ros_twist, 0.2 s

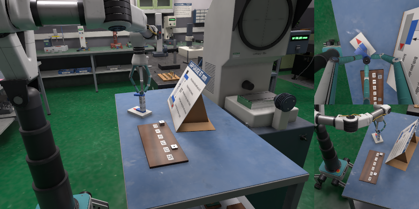R 502 171 144, 0 0 -100, 86 -51 0, 32, tips 0 -22 199, 19 11 199, -19 11 200. Base. Camera 422 -883 498, 14 91 -38, 99 -17 -3

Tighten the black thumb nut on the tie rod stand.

twist: {linear: {x: 0.001, y: 0.000, z: -0.002}, angular: {x: 0.00, y: 0.00, z: 2.07}}
gripper: {position: 0.032}
thumb: {thumb_x: 0.000, thumb_y: 0.000, thumb_z: 0.000}
index: {index_x: 0.000, index_y: 0.000, index_z: 0.000}
middle: {middle_x: 0.000, middle_y: 0.000, middle_z: 0.000}
cmd_vel: {linear: {x: 0.000, y: 0.000}, angular: {z: 0.00}}
